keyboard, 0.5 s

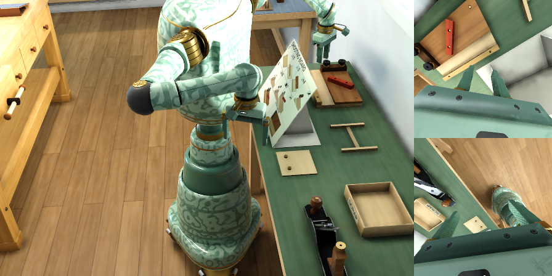R 79 859 1158, -1 100 1, -95 -1 32, 110. L 449 944 1822, 1 100 0, -69 1 -72, 39. Base. Camera 1157, -3 59 80, 100 4 0

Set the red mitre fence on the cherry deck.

L> a12 r7 w5
